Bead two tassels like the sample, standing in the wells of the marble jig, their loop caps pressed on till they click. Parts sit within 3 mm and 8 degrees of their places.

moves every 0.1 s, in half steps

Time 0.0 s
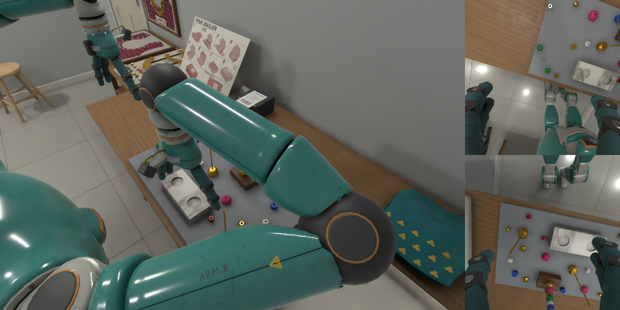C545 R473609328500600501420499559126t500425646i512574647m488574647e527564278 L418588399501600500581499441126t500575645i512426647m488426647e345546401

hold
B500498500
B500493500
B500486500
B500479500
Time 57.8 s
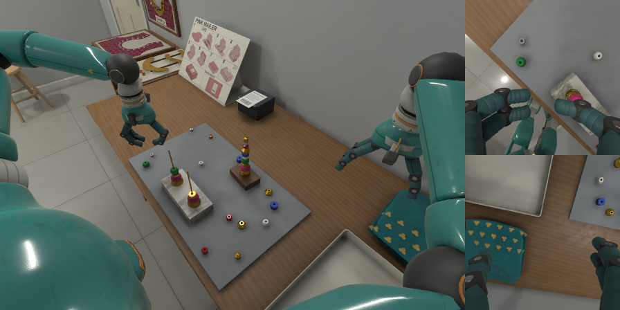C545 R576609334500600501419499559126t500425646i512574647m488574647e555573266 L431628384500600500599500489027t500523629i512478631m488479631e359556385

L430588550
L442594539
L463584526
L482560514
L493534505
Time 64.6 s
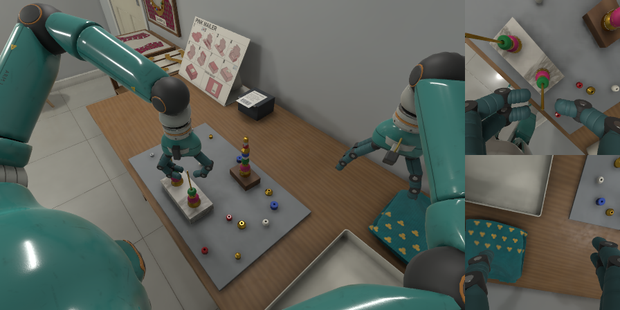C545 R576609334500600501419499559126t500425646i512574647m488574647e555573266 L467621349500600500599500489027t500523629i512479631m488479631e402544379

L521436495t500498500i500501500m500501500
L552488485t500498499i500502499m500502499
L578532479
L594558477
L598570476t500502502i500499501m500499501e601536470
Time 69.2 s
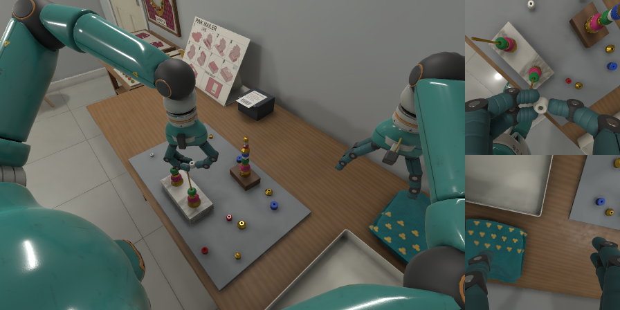C545 R576609334500600501419499559126t500425646i512574647m488574647e555573266 L472615348501600500599499489009t500514629i512488630m488488630e404542377

L466488510
L487498505
hold
L500500500
hold
L501508499
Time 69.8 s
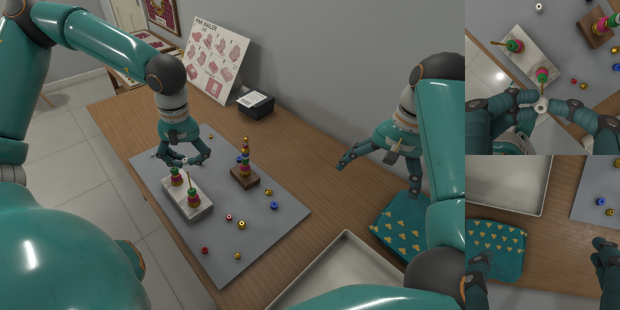C545 R576609334500600501419499559126t500425646i512574647m488574647e555573266 L467613350500600500599500489009t500514629i512488630m488488630e400541378

L501520499
L500528497
L500528497
L501528499
L500532500
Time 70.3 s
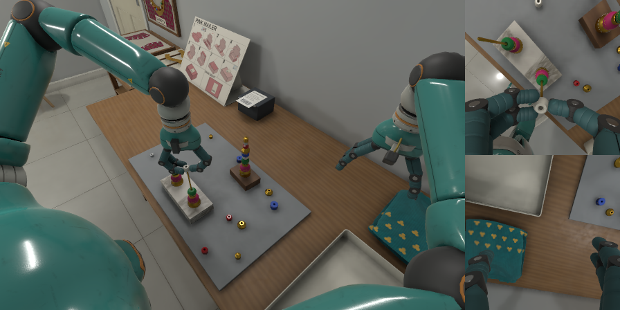C545 R576609334500600501419499559126t500425646i512574647m488574647e555573266 L468620349500600500599500489009t500514629i512488630m488488630e402543379

L500548500
L500570500e522524509
L500576500e523522507
L499560499
L499536499t500499500
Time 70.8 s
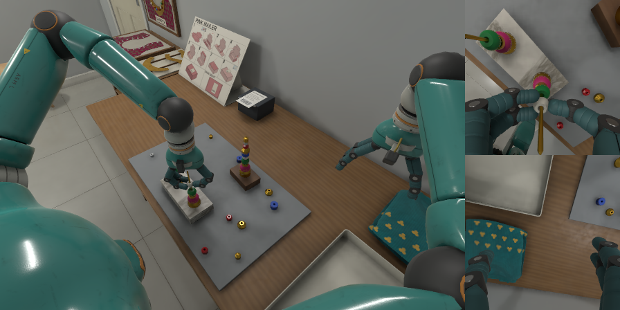C545 R576609334500600501419499559126t500425646i512574647m488574647e555573266 L468636349500600500599500490009t500514629i512488630m488488630e406549381

Lt500499500i500501500m500501500
L500500500t500502500i500498500m500498500
Lt500503500i500497500m500497500
Lt500504500i500495500m500495500
Lt500504500i500495500m500495500
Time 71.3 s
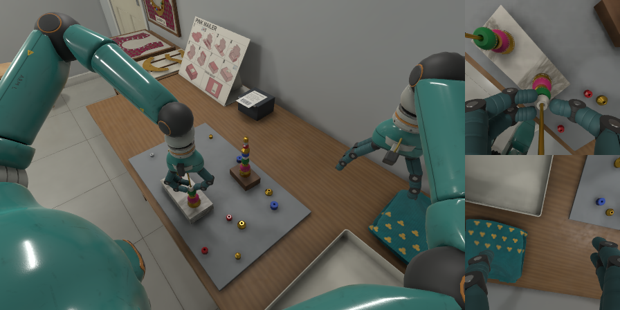C545 R576609334500600501419499559126t500425646i512574647m488574647e555573266 L468637349500600500599500490015t500517629i512486631m488485630e407550381

Lt500502500i500496500
hold
L500496500
L500482500
L501460501
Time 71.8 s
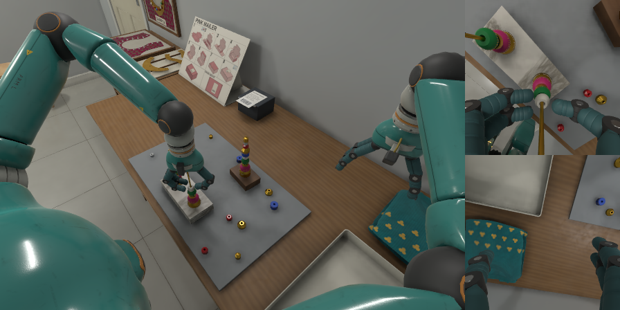C545 R576609334500600501419499559126t500425646i512574647m488574647e555573266 L468636349500600500599500490021t500520629i512482631m488482631e406549381

L501424501
L501400501
L499410507
L500442521e478484494
L501488555e482506508
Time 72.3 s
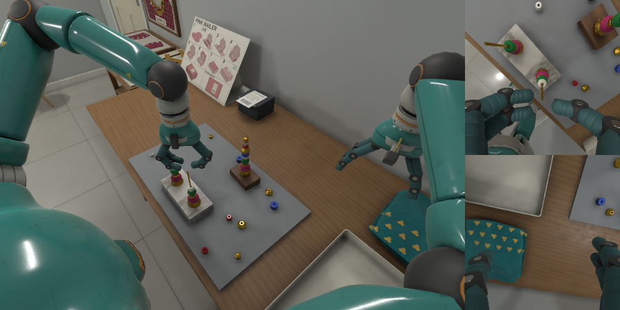C545 R576609334500600501419499559126t500425646i512574647m488574647e555573266 L468616351501600500599499489021t500520629i512482631m488482631e400542379

L503524589e481528524
L501546612499500501500e482542532
L501556617e486546530
L501566615e491546527
L502578605
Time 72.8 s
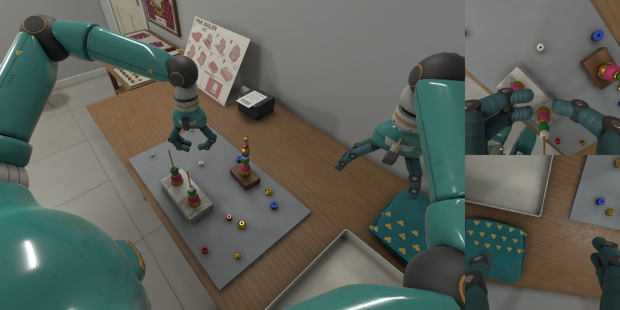C545 R576609334500600501419499559126t500425646i512574647m488574647e555573266 L468627379500600499599500489021t500520629i512482631m488482631e396553386

L500590584
L500598559
L502582534
L501554514
L499526501
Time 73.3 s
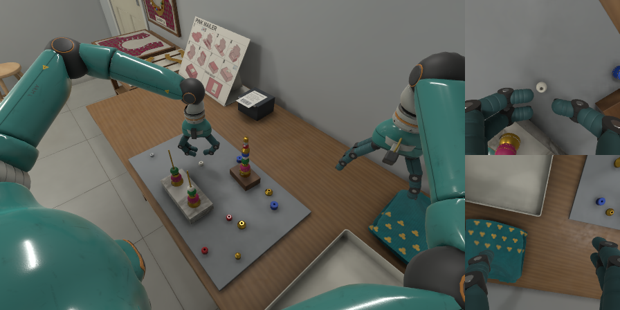C545 R576609334500600501419499559126t500425646i512574647m488574647e555573266 L468648393500600499599500489021t500520629i512482631m488482631e398565391

hold
hold
L500500500
L500502500
L500514500
L501530499
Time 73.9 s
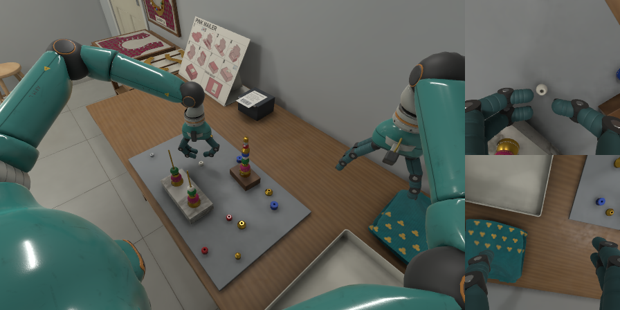C545 R576609334500600501419499559126t500425646i512574647m488574647e555573266 L468650393500600499599500490021t500520629i512482631m488482631e398566391

L500546500501500501500
L500554500t500494500i500504500m500504500e517520502
L500544500i500505500m500505500
L500526500t500494500i500505500m500505500
L500510500i500505500m500505500
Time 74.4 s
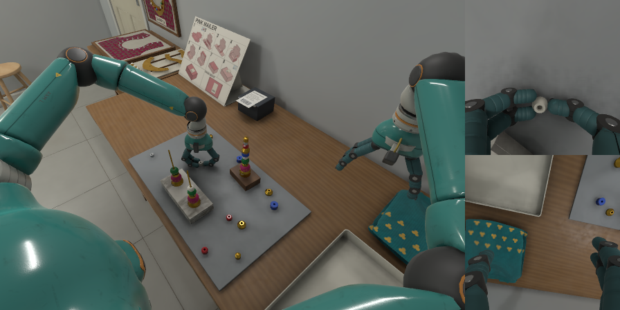C545 R576609334500600501419499559126t500425646i512574647m488574647e555573266 L468661393499600500599501489013t500515629i512485631m488485631e401571392

Lt500502500i500505500m500500501
Lt500501500i500501500m500501500
Lt500499499i500501499m500501499
Li500500499
Lt500497499i500501500m500502500
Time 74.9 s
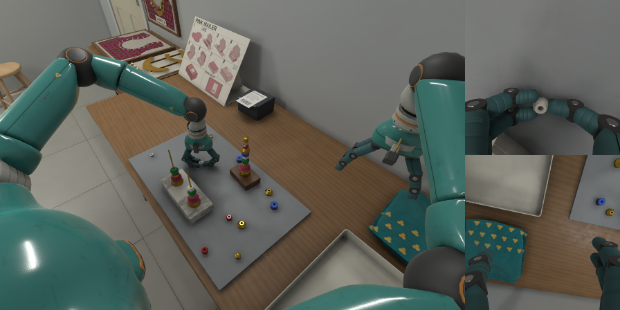C545 R576609334500600501419499559126t500425646i512574647m488574647e555573266 L468661393500600500599500490010t500514628i512487630m488487630e401571392

hold
hold
L500490500
L499470499
L498434496
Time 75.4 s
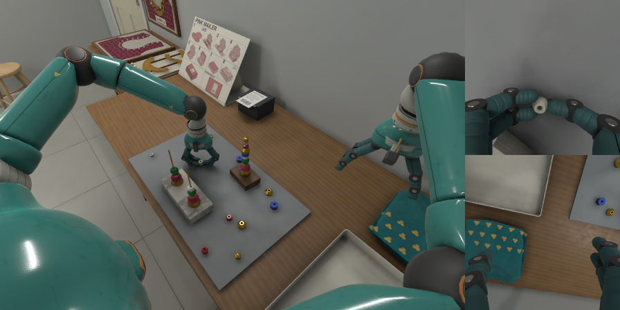C545 R576609334500600501419499559126t500425646i512574647m488574647e555573266 L468659393499600500599501490009t500514629i512487631m488487631e400570392

L495406490i500503499m500503499
L489386482e468440484
L480378471e462438482
L468382452e454440479
L457394437e449444478
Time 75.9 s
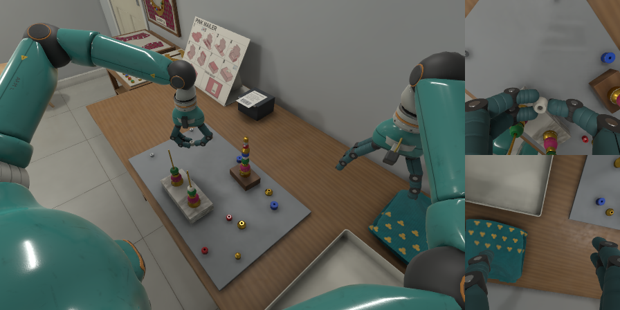C545 R576609334500600501419499559126t500425646i512574647m488574647e555573266 L464630386500600500599500489009t500514629i512488631m488487631e391555388

L451408426e447452478
L450422424e449460478
L459454441e462476485
L474480460e478486491
L488498481
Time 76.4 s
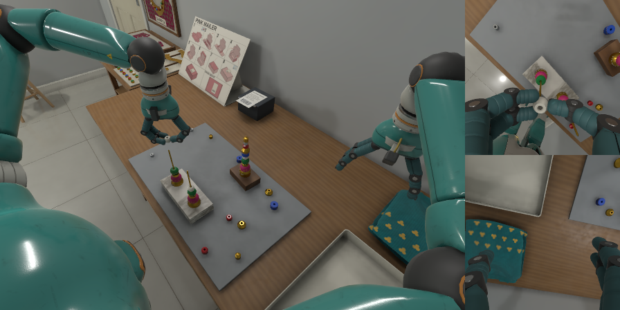C545 R576609334500600501419499559126t500425646i512574647m488574647e555573266 L452613370500600501599500489009t500514629i512488631m488487631e380546383

hold
hold
hold
hold
hold
L501512499499500499500
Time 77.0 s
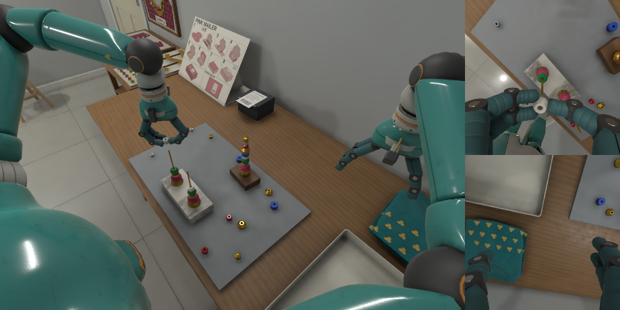C545 R576609334500600501419499559126t500425646i512574647m488574647e555573266 L452613369499600500599501489009t500514629i512488631m488487631e380546383

L501526496
L501530496
L501528499
L500530500
L500538500
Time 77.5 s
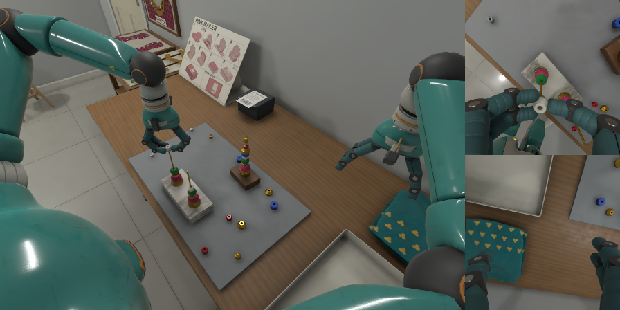C545 R576609334500600501419499559126t500425646i512574647m488574647e555573266 L452621368500600500599500489009t500514629i512488631m488487631e381548385

L500560500
L500578500e519522512
L500570500
L499548499t500499500i500501499
L499522499i500501500m500501500
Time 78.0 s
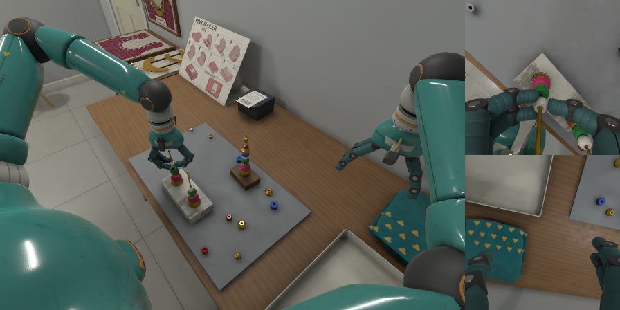C545 R576609334500600501419499559126t500425646i512574647m488574647e555573266 L452636368500600500599500489009t500514629i512488631m488487631e385554388

Lt500501500i500499500m500499500
Lt500502500i500498500m500498500
Lt500504500i500496500m500496500
Lt500504500i500495500m500495500
Li500495500
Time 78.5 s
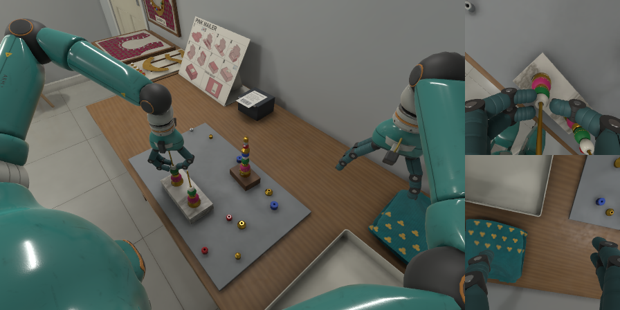C545 R576609334500600501419499559126t500425646i512574647m488574647e555573266 L452637368500600500599500489016t500518629i512484631m488484631e385554388

Li500497500
Lt500501500
L500490500
L500474500
L501446501
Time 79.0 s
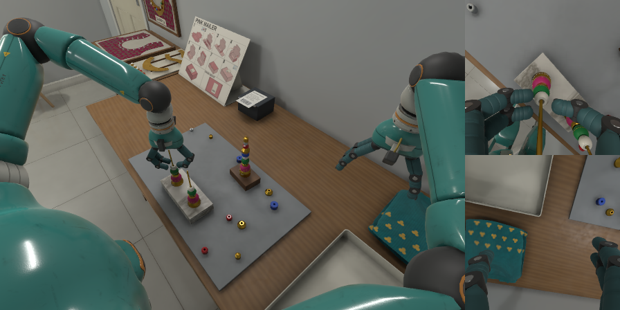C545 R576609334500600501419499559126t500425646i512574647m488574647e555573266 L452635368500600500599500489021t500519629i512482631m488482631e384553387

L501412501
L503400500t500502501i500498500m500498500e485462478
L504412501
L522450512t500502500
L551498530
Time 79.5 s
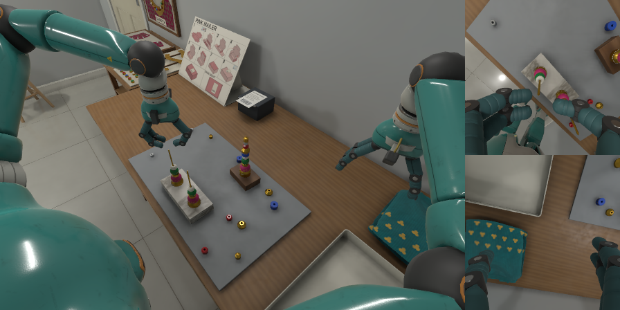C545 R576609334500600501419499559126t500425646i512574647m488574647e555573266 L454614369500600500599500489024t500521630i512480631m488480631e381546383

L576536545
L589556554
L593564555e594536504
L593568555
L593568555
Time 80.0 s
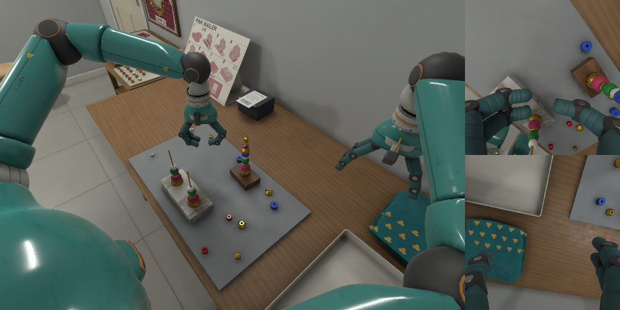C545 R576609334500600501419499559126t500425646i512574647m488574647e555573266 L477627383499600499599500489025t500522629i512480631m488480631e404555385

L593570555503500500500
L590572552
L584572547
L567562539
L542546525
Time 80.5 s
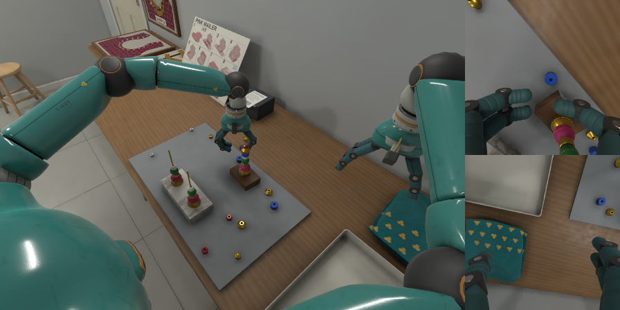C545 R576609334500600501419499559126t500425646i512574647m488574647e555573266 L499646396499600499599501489025t500522629i512480631m488480631e428573381

L520528513
L509512505
hold
hold
hold
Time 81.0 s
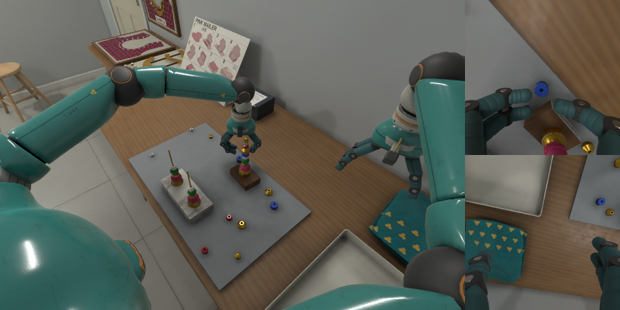C545 R576609334500600501419499559126t500425646i512574647m488574647e555573266 L502649397499600500599501489025t500522629i512480631m488480631e431577379

L499514501
L499532501
L499550501
L500554500501500499500t500495500i500505500m500505500
L499546499t500494500
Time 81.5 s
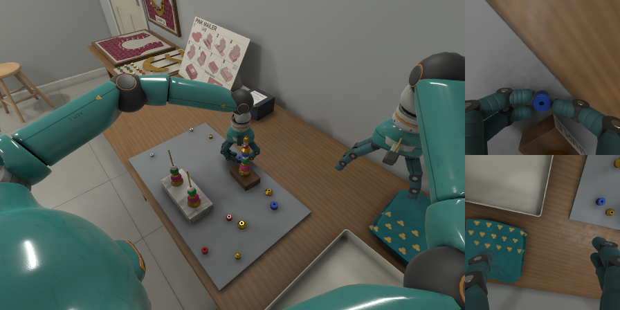C545 R576609334500600501419499559126t500425646i512574647m488574647e555573266 L502660398500600500599500490021t500519629i512482631m488482631e432582380

L500528500i500505500m500506500
L500512500t500497500i500506500m500506500
Lt500502500i500501500m500501500
Lt500500499i500501499m500501499
Li500501499
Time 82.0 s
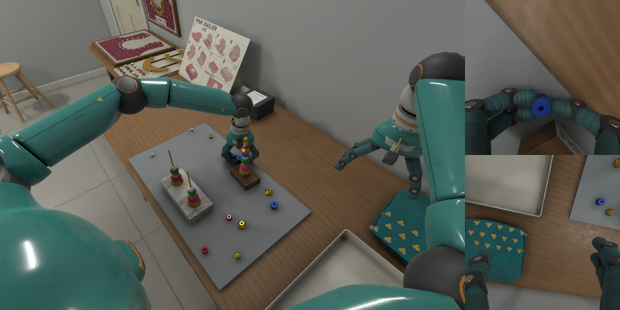C545 R576609334500600501419499559126t500425646i512574647m488574647e555573266 L502661398500600500599500490015t500517629i512485630m488485630e432584380

Lt500497499i500502499m500502499
Lm500502500
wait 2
L500490500
L496472499
L480438490e472444510
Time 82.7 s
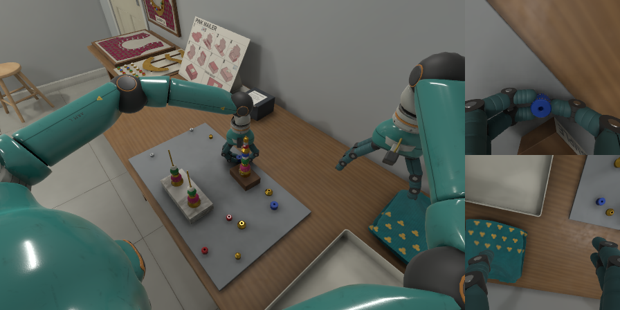C545 R576609334500600501419499559126t500425646i512574647m488574647e555573266 L502659397500600500599500490014t500516629i512485630m488486630e431582381

L459414476
L437402465
L420408454
L408412449497500500500
L401418445
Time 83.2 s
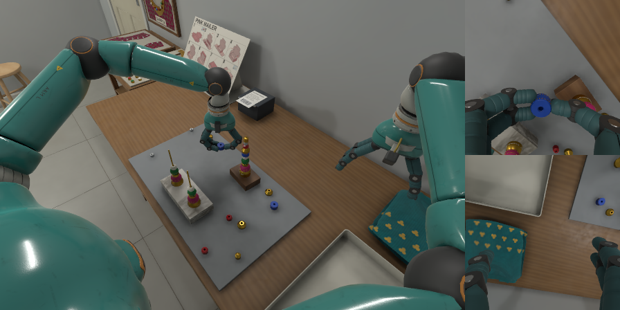C545 R576609334499600501419499559126t500425646i512574647m488574647e555573266 L484635387501600501599499489014t500516629i512485630m488486630e411560386

L398422442e400436500
L400424441e403444493
L403428444e405454489
L407434448
L429448459
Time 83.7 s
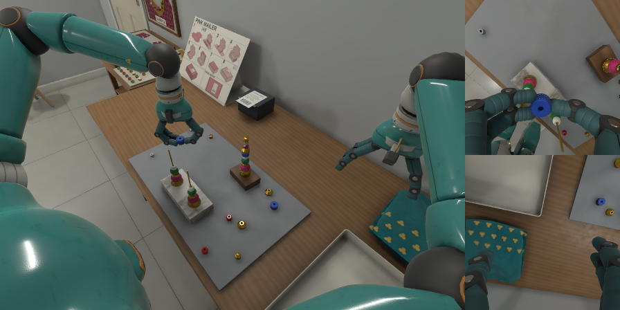C545 R576609334499600501419499559126t500425646i512574647m488574647e555573266 L458616372501600501599499489014t500516629i512485630m488486630e384547384

L453466474
L478484488
hold
hold
hold
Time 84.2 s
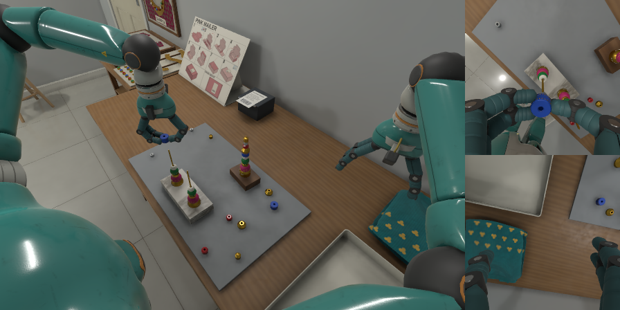C545 R576609334500600501419499559126t500425646i512574647m488574647e555573266 L452611369500600500599500489014t500516629i512485630m488486630e378545383

L503516500
L504530498
L503534497
L501530499
L500530500
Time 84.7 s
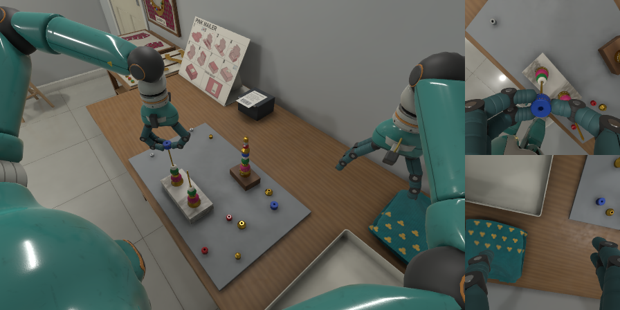C545 R576609334500600501419499559126t500425646i512574647m488574647e555573266 L452618368500600500599500489014t500516629i512485630m488486630e380547384

L500532500
L500550500e510510507
L500568500e516516509
L500566500
L500548500t500499500m500502499
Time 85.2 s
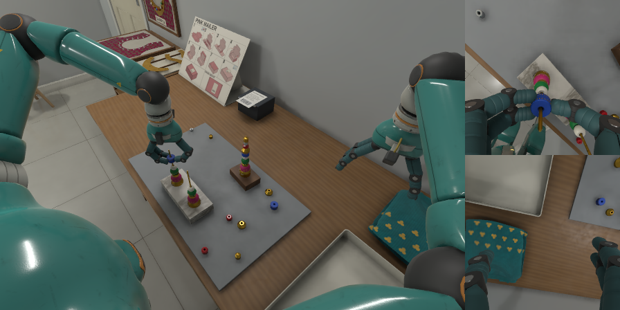C545 R576609334500600501419499559126t500425646i512574647m488574647e555573266 L452630368500600500599500489014t500516629i512485630m488486630e383552387

L500522500i500501500m500501500
Lt500501500i500499500m500499500
Lt500502500i500498500m500498500
Lt500504500i500496500m500496500
Li500496500m500496500
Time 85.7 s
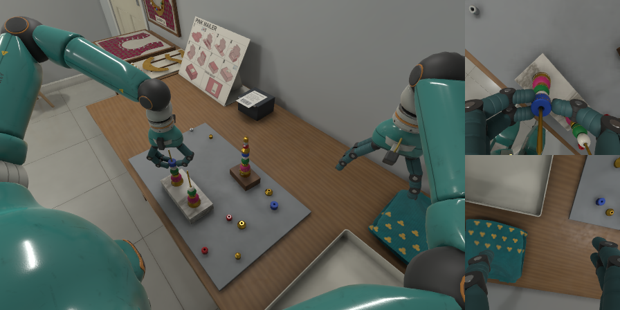C545 R576609334500600501419499559126t500425646i512574647m488574647e555573266 L452635368500600500599500489018t500519629i512483631m488484631e384553387

Lm500496500
Li500498500
L500490500t500501500
L500474500
L500446500
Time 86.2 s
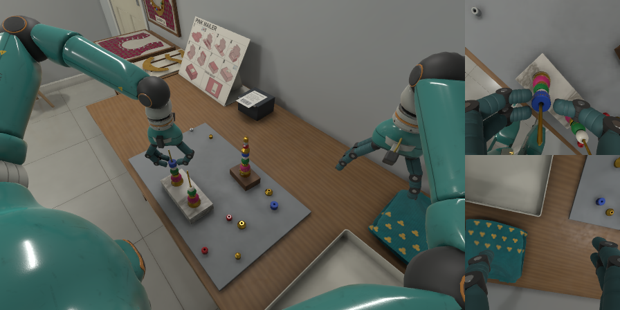C545 R576609334500600501419499559126t500425646i512574647m488574647e555573266 L452632368500600500599500489024t500521629i512480631m488480631e383552387

L500412500
L506404500e488464478
L514420497
L539456490
L574498481
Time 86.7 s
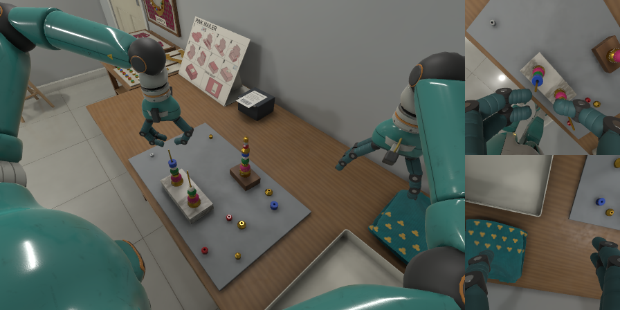C545 R576609334500600501419499559126t500425646i512574647m488574647e555573266 L456612367500600500599500489024t500521629i512480631m488480631e383545383

L602530474
L612546472e620510485
L613552471e618518478
L610556471e615528472
L609560469
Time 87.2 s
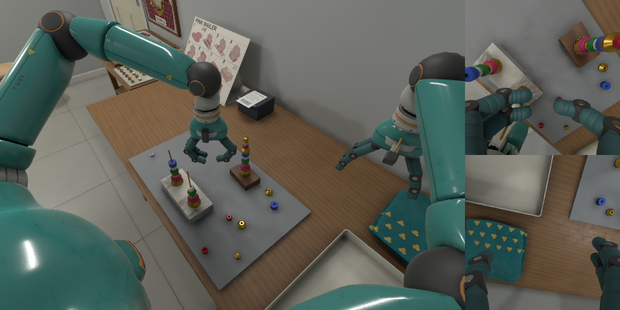C545 R576609334500600501419499559126t500425646i512574647m488574647e555573266 L485624360499600499599501489024t500521629i512480631m488480631e414549378

L610558471
L610560471501500499500
L609562472
L606562472
L601562476
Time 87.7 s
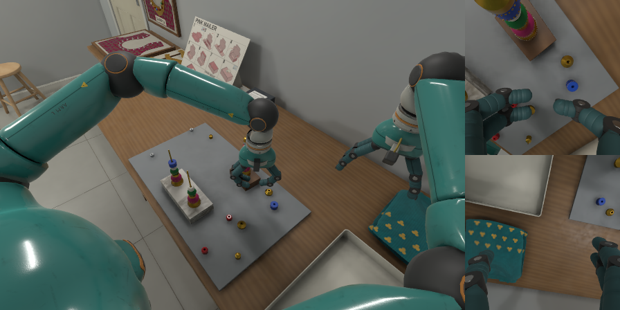C545 R576609334500600501419499559126t500425646i512574647m488574647e555573266 L514640352499600499599501489024t500521629i512480631m488480631e443565365

L581556479
L552544488
L527526495
hold
hold
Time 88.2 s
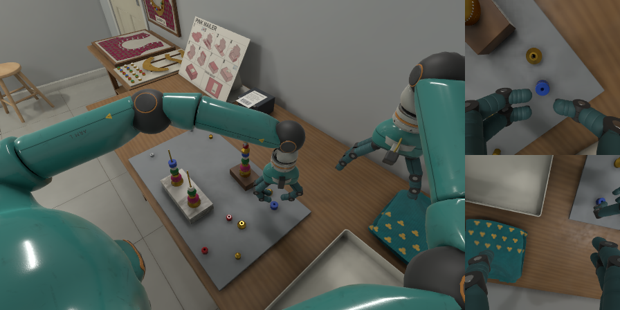C545 R576609334500600501419499559126t500425646i512574647m488574647e555573266 L526649349499600500599500489024t500521629i512480631m488480631e453578354

hold
hold
L501514501
L502532504
L500550503
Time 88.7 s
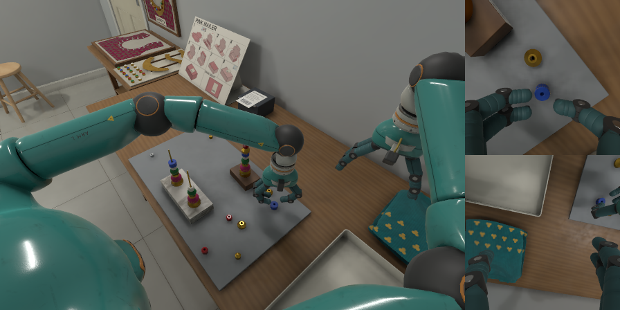C545 R576609334500600501419499559126t500425646i512574647m488574647e555573266 L527654350500600500599500490024t500521629i512480631m488480631e454580354

L501554501t500495500i500504500m500504500
L500544500i500505500m500505500
L500528500t500495500i500505500m500505500
Lt500497500i500505500m500505500
Lt500502500i500505500m500505500
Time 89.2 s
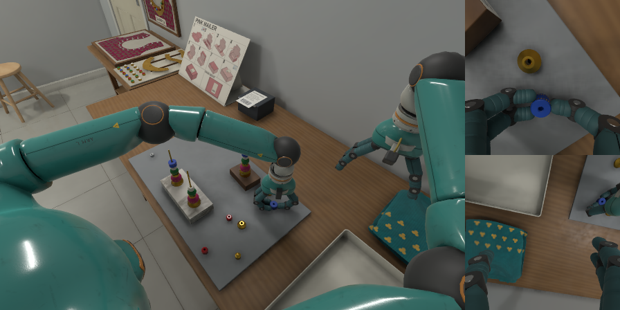C545 R576609334500600501419499559126t500425646i512574647m488574647e555573266 L527661350500600500599500490014t500517629i512485631m488485631e454585354

Lt500501500i500501500m500501500
Lt500499499i500501499m500501499
Li500500499m500500499
Lt500497499i500502500m500502500
L500504500i500502500m500502500
hold
L500502500
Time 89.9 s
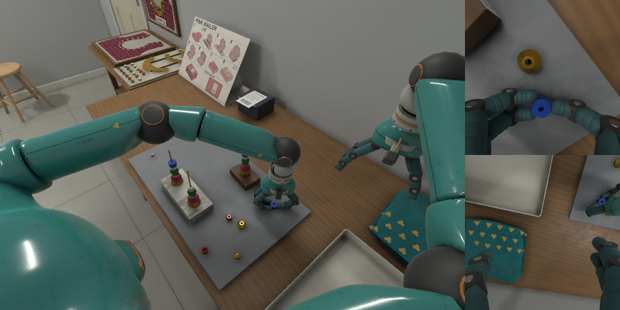C545 R576609334500600501419499559126t500425646i512574647m488574647e555573266 L527662350500600500599500490014t500517629i512486630m488486630e454585354

L500490500
L494472500
L470442500
L442420501e447408552
L417410502
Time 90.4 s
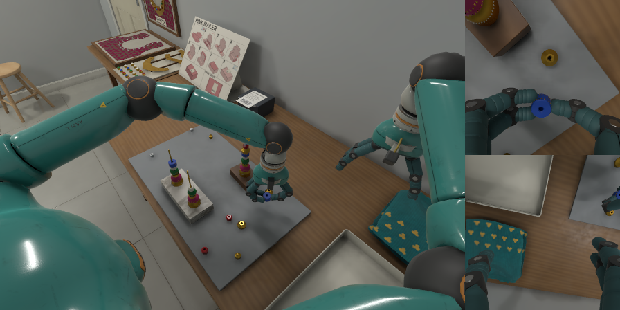C545 R576609334500600501419499559126t500425646i512574647m488574647e555573266 L518648350500600500599500489014t500517629i512486631m488486630e449574360

L400412500
L391414501
L388416501
L387418500
L385420498
